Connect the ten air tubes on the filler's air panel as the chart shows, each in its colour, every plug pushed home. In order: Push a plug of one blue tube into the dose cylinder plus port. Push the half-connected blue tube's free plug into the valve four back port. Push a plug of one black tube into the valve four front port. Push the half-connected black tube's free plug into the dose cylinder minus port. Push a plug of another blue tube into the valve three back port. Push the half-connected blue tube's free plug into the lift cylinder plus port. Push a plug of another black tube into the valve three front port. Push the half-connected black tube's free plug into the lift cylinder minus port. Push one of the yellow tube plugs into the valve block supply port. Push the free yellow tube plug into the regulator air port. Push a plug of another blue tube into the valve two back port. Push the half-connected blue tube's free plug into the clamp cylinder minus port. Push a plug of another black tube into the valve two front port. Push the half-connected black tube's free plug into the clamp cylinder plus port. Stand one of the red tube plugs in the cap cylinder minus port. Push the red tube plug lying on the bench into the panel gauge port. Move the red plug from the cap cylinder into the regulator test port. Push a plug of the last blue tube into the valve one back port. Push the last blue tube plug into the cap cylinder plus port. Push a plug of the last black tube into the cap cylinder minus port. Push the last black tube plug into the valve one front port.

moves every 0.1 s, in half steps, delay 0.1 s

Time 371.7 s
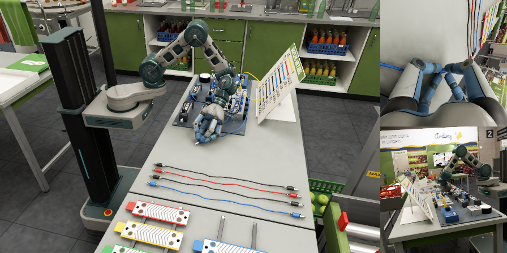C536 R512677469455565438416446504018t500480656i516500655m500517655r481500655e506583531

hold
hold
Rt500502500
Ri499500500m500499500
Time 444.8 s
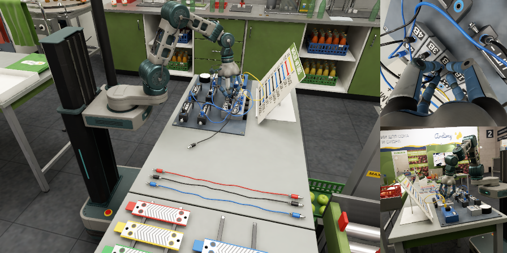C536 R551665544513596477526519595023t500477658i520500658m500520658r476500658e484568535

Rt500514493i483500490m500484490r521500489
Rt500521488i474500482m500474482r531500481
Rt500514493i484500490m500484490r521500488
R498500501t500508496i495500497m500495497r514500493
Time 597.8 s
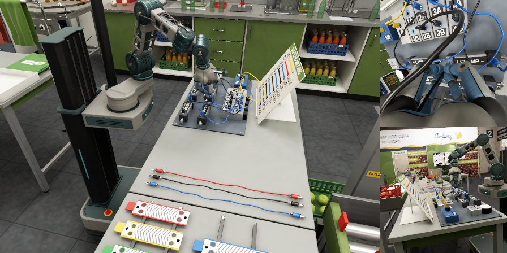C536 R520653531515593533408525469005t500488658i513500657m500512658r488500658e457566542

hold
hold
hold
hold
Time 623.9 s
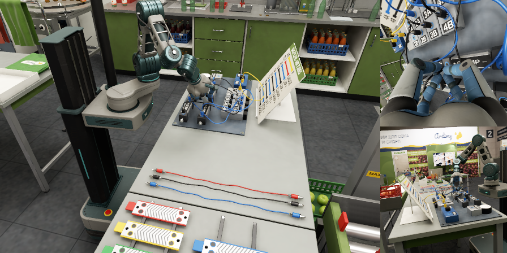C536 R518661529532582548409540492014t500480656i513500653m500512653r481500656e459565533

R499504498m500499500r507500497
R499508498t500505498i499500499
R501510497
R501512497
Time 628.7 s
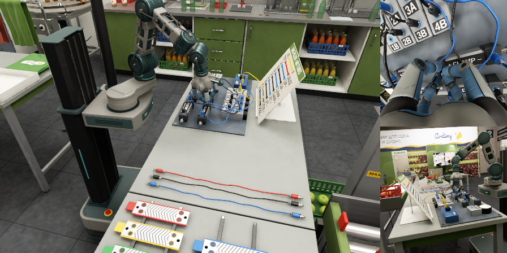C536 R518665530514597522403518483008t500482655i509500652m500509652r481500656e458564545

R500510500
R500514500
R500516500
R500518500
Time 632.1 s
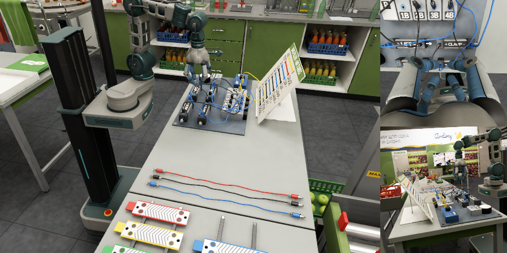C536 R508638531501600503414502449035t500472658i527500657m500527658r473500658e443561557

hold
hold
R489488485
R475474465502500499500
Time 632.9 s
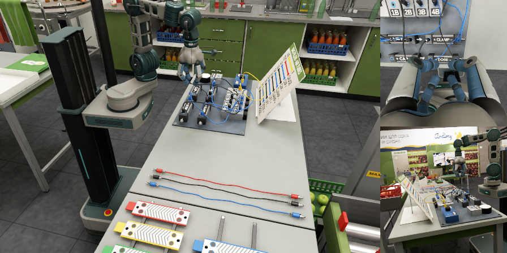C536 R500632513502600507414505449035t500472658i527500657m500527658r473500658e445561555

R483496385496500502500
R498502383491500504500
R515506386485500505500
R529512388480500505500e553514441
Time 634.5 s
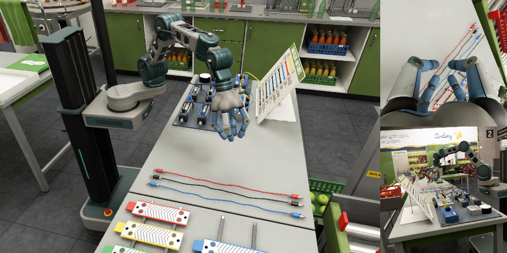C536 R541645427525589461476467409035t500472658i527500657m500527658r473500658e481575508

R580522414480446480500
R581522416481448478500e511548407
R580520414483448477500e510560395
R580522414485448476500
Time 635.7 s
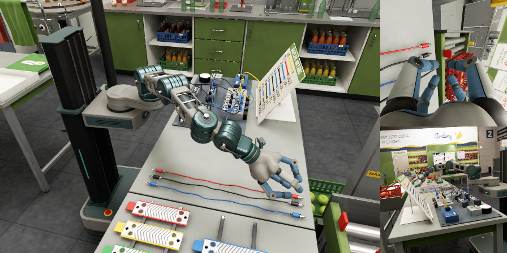C536 R579659383579558479522442421035t500472658i527500657m500527658r473500658e485610451

hold
hold
R502500499
hold
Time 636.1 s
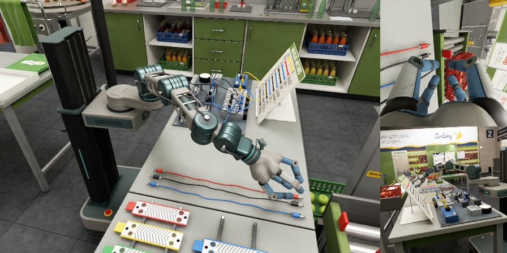C536 R579659384579558479521442421035t500472658i527500657m500527658r473500658e486610451

R509506509500502500500
R521516528500506500500
R535530544499510498500
R540544546499516498500
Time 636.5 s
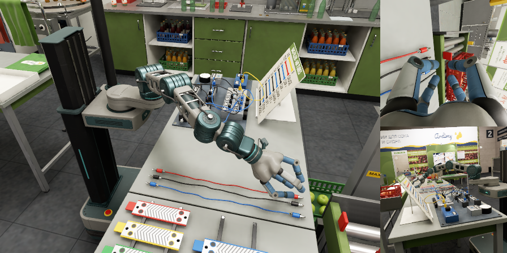C536 R583662389579557476518442421035t500472658i527500657m500527658r473500658e489610457

R533554535500518500500
R525558522e524526533
R513552509500506500500
R505540502
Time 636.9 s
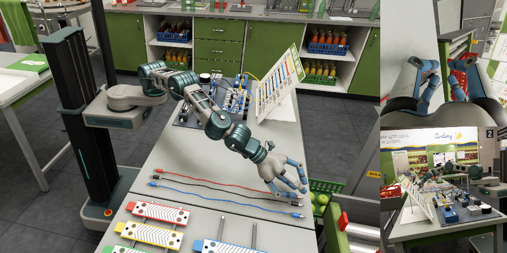C536 R589674394576557469511442419035t500472658i527500657m500527658r473500658e495614464

R501524502500496500500
R500510500498486501500
R498502496500482500500
R498500496500480500500
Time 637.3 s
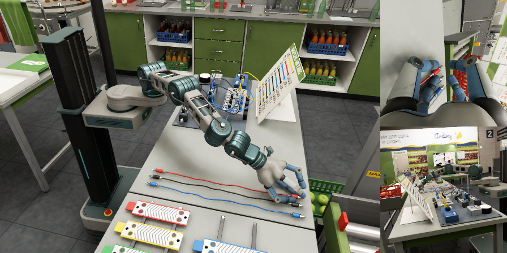C536 R589677394578557475517442420035t500473658i527500657m500527658r473500658e494617460

R500504500500482500500t500503499i496500499m500495499r504500499
R500512500t500508497i489500496m500488495r511500496
R500518500t500512495i482500492m500481492r518500492
R501520502t500510496i483500492m500483492r517500492
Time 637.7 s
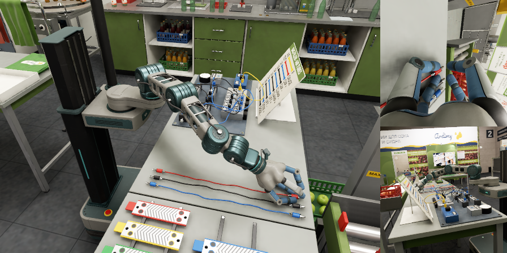C536 R589678394580557481523442422018t500480655i518500654m500517654r480500655e492620455

R500518500t500505498i491500496m500491496r511500495
R500518500t500506498i496500499r511500495
Ri496500498m500496498r513500494
R500514500t500507498i495500498
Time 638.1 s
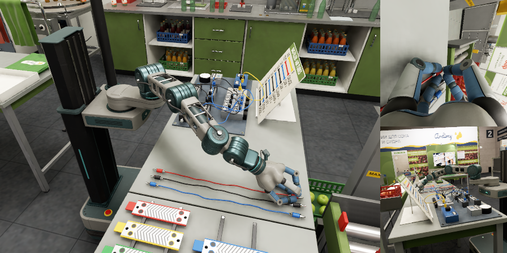C536 R589678394580557481523441423010t500481654i512500651m500510651r481500655e492621455

R500494500t500507497m500495498
R500474500i495500498r514500494
R500472500t500508497m500495498
Rt500505498i500500501m500500501r509500496
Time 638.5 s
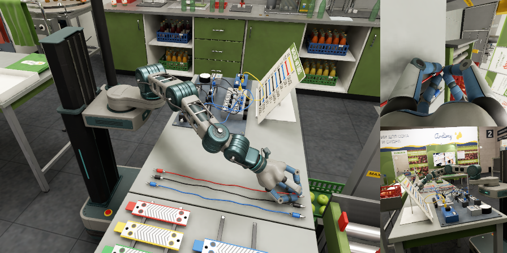C536 R589675394580557481523442422010t500481655i511500652m500510652r481500655e492618456

Rt500502500i504500503m500504503r504500499
R502500499i503500502m500503502r505500498
hold
hold
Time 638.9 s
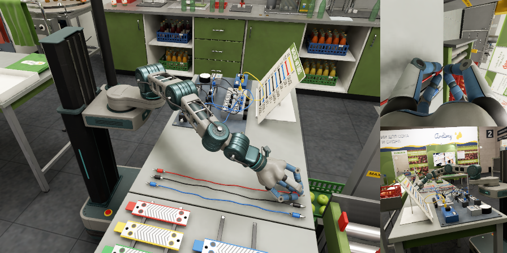C536 R589675394580557481523442422014t500480656i514500654m500513654r480500656e492618456

hold
R497476503
R494448507500498500500
R490420516500494500500t500504498i499500499m500499499r507500497e490460511
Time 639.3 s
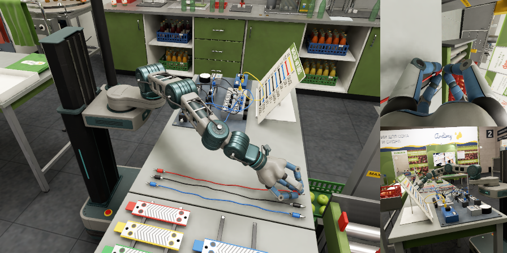C536 R588669395580557482524442422014t500480656i514500654m500513654r480500656e492614457

R483408525500492500500i500500499m500500499r506500498
R475402537500488500500t500505498i498500499m500498499r508500497
R466406550500486500500t500506498i497500499m500497499r510500496
R457414556501484502500t500507497i495500498m500495498r512500494
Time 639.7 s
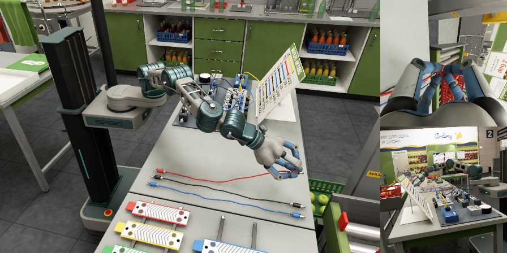C536 R583650402582557487529441424013t500480656i513500653m500512653r481500656e487602462

R455420566501482502500t500509496i493500497m500493497r514500493
R451424570500480500500t500510495i492500496m500492496r516500492
R450428573502478499500t500511495i492500495m500492495r517500491
R448432574503478501500i492500496
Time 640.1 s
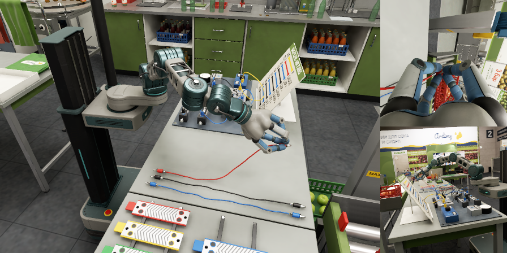C536 R573633417583556498539441429009t500481656i511500652m500509652r482500656e480589470

R449438576501478502500r516500492e470464531
R446442581501476502500
R448444585501474502500
R445450584500474500500e471456528
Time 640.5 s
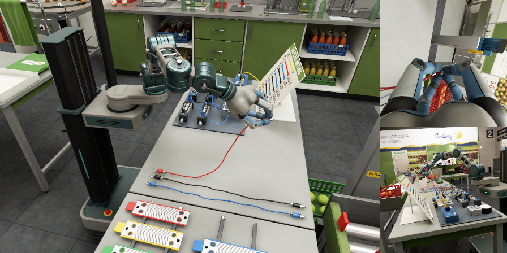C536 R561620434581557512550442436009t500481656i511500653m500509652r482500656e473581477

R444456584502476499500e468446532
R443458587503476501500e467442530
R443460589501474502500e460436529
R443466589501472502500e448440526
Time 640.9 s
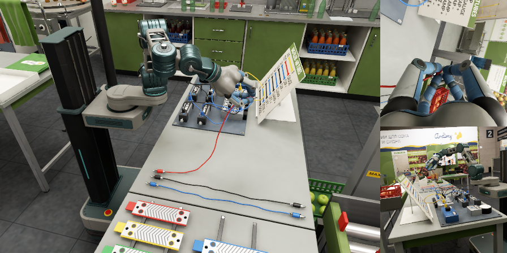C536 R549611453578557525560441446009t500481656i511500653m500509652r482500656e466568485

R440472591501472502500e433454521
R439480593500474504500e426472520
R438486596500472504500e423486519
R439492598498472505500e426496516
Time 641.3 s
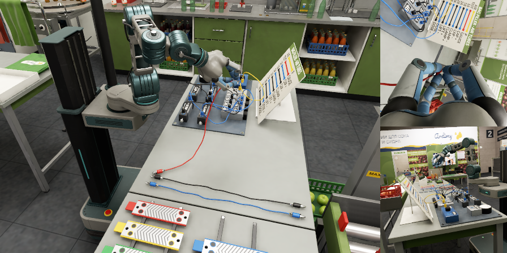C536 R534606475570559540571442460009t500481656i511500653m500509652r482500656e451561491

R440496597497472508500e430500516
R443496598495472509500e439502514
R446498599493472510500e445502514
R448504600492472512500e446504511
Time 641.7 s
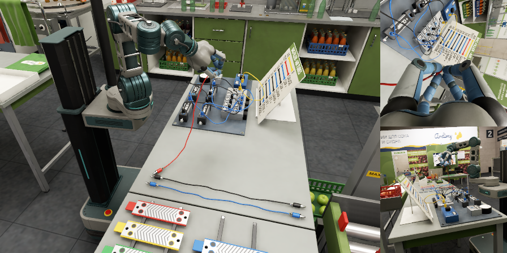C536 R523606494559564549580445475009t500481656i511500653m500509652r482500656e437561496

R451512601491472513500e449506508
R453522600489474514500e451508504
R457530598485474515500e455508498
R461536599481472517500e472508495
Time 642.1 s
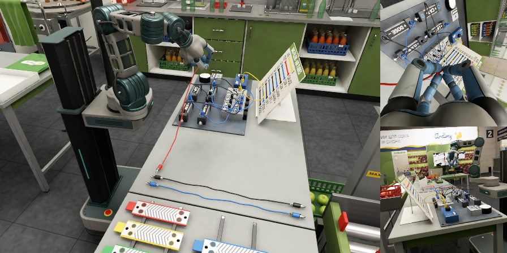C536 R513611515542574552588452496009t500481656i511500653m500509652r482500656e426563497

R467542598477472517500e490508502
R472548598471472519500
R477552596467472519500
R484556591461472520500
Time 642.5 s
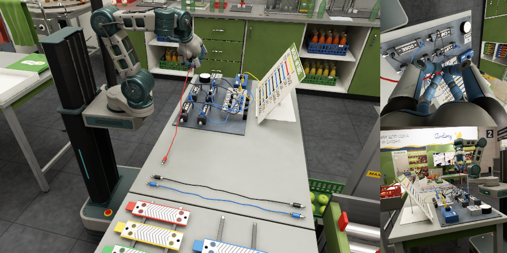C536 R505621535521588542591467523009t500481656i511500653m500509652r482500656e427565499

R489556584456474520500
R497554576454480519500
R501552570451484518500
R505548564450488516500
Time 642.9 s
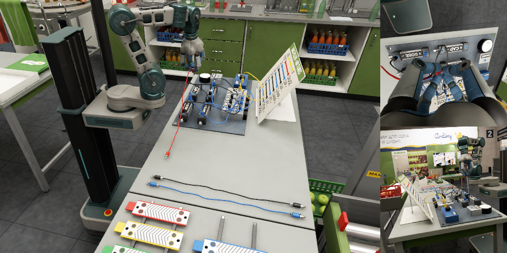C536 R504634551503599512589492546009t500481656i511500653m500509652r482500656e440564508

R508542558449490514500
R510540552448494512500
R512540547448496512500
R510540537454496510500
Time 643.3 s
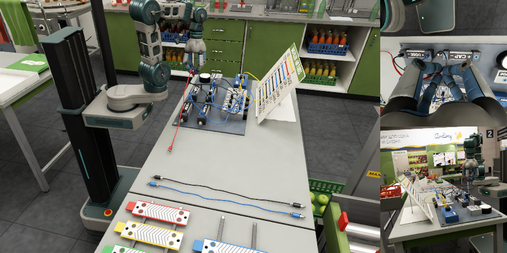C536 R505642561492597476585519548009t500481656i511500653m500509652r482500656e461561531

R507538525459498507500
R504532514468500506500
R503526507474500505500
R503516501
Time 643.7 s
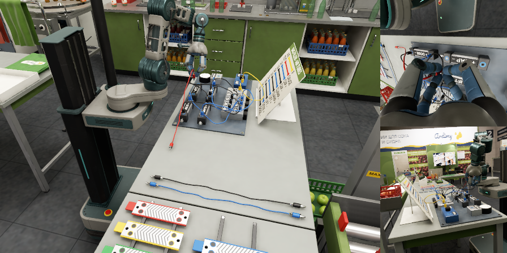C536 R505648565487587453583535543009t500481656i511500653m500509652r482500656e471566554

R502506499494500501500
R500500496497500499500t500507497i498500499m500498499r511500495
Rt500503499i502500501m500503502r506500498
hold
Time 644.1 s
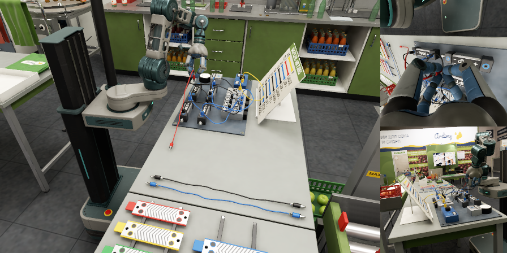C536 R506649565487586451583536542011t500481656i512500653m500510653r482500656e471566557

Rm500501501
Rt500505498
hold
R500500500
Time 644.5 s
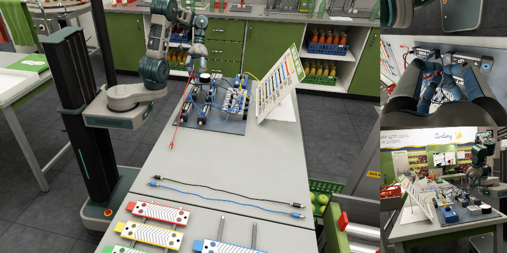C536 R506649565487586451583536542012t500481656i513500654m500512654r481500657e471566557

hold
hold
R502510504498500501500
R504524509492500501500
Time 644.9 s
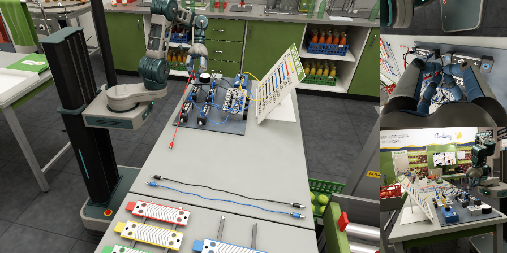C536 R506650565487586450583537541012t500481656i513500654m500512654r481500657e472567557

R504534514489498500500
R501538513492498501500
R499538503496500500500i499500499m500498499r508500496
R501536497t500507497i497500498m500496498r510500495
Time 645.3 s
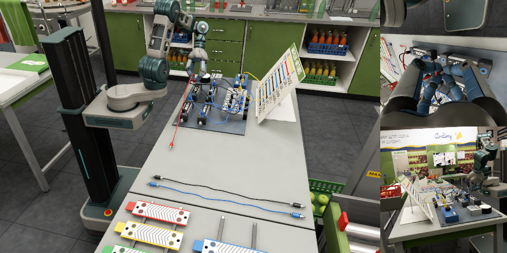C536 R506658567487582444583540539012t500481656i513500654m500512654r481500657e475570563

R498530490t500508497i495500498m500495497r512500494
R493520479t500509496i493500497m500493496r514500493
R490508467t500510495i492500496m500492496r516500492
R488502464t500511495i491500495m500491495r518500491
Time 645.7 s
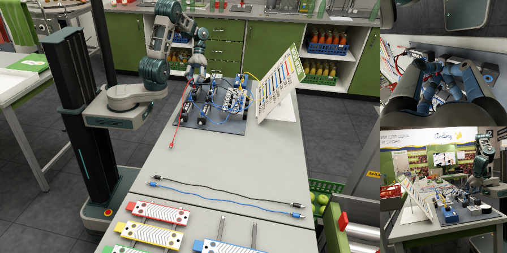C536 R505663563487582444583540539009t500482656i511500653m500510653r482500656e475569559

R490500463t500509496i494500497m500494497r515500493
R489498461t500505498i499500500m500499500r509500496
R487498462t500504499i501500501m500501501r507500497
R488500464
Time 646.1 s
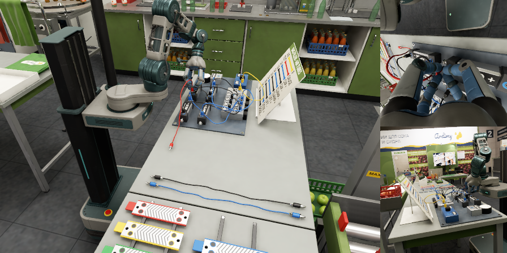C536 R502663555487582445583539539010t500481657i512500654m500510654r482500657e473567551

R495500478
R503500501t500506498
R507500521
R512500532
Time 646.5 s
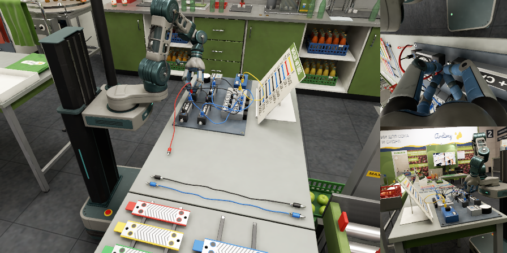C536 R503663554487582445583539539011t500481657i513500654m500511654r482500657e473566551

R510500533
R509502529
R506502519
R502500510
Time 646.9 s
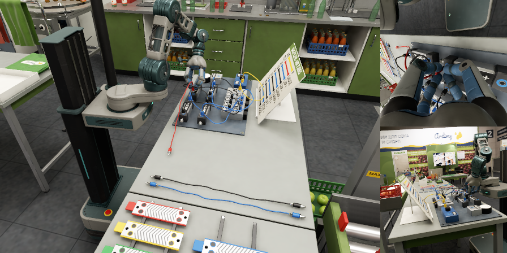C536 R504663560487582445583540539010t500482657i513500654m500511654r482500657e475568556

hold
hold
hold
hold
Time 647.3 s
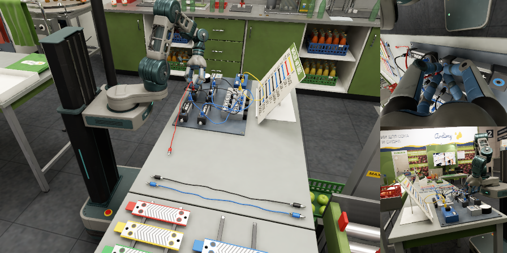C536 R504663560487582445583540539010t500482657i513500654m500511654r482500657e475568556

hold
hold
hold
hold
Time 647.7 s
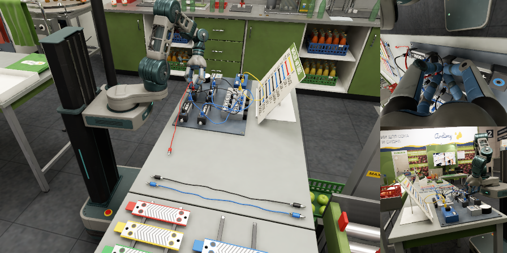C536 R504663560487582445583540539010t500482657i513500654m500511654r482500657e475568556

hold
Ri498500499m500498499r508500496
hold
hold
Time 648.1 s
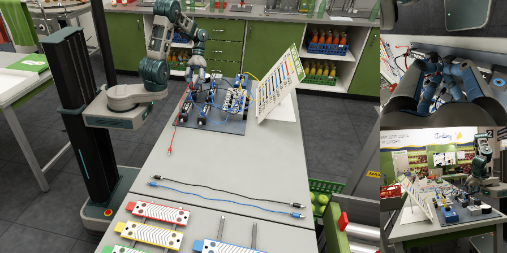C536 R504663560487582445583540539010t500482657i512500654m500511654r482500656e475568556

hold
hold
hold
R500506500
